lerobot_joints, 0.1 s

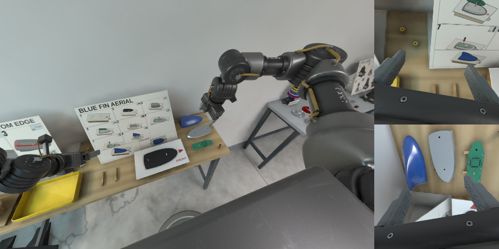R joints 99 44 -96 121 -79 -11 67, 523 -263 185, 32 7 -94, -93 -14 -33, 86. L joints 58 60 -59 133 -75 -43 -45, 512 306 146, 65 -13 -74, -20 -98 0, 97. Torso joints 786. Base. Camera 124 -26 629, 63 -21 -75, -32 -95 0
{"right_j1.pos": 99.3, "right_j2.pos": 44.3, "right_j3.pos": -95.6, "right_j4.pos": 120.7, "right_j5.pos": -79.2, "right_j6.pos": -11.2, "right_j7.pos": 67.2, "right_grip.pos": 78, "left_j1.pos": 58.2, "left_j2.pos": 59.6, "left_j3.pos": -58.7, "left_j4.pos": 133.1, "left_j5.pos": -74.7, "left_j6.pos": -42.9, "left_j7.pos": -44.8, "left_grip.pos": 88, "t1.pos": 785.8, "forward.pos": 0.0, "left.pos": 0.0, "turn_left.pos": 0.0}

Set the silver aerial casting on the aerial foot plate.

{"right_j1.pos": 102.0, "right_j2.pos": 28.9, "right_j3.pos": -110.0, "right_j4.pos": 108.7, "right_j5.pos": -81.5, "right_j6.pos": -8.9, "right_j7.pos": 71.2, "right_grip.pos": 78, "left_j1.pos": 58.1, "left_j2.pos": 59.6, "left_j3.pos": -58.7, "left_j4.pos": 133.2, "left_j5.pos": -74.5, "left_j6.pos": -43.0, "left_j7.pos": -44.9, "left_grip.pos": 88, "t1.pos": 787.2, "forward.pos": 0.0, "left.pos": 0.0, "turn_left.pos": 0.0}
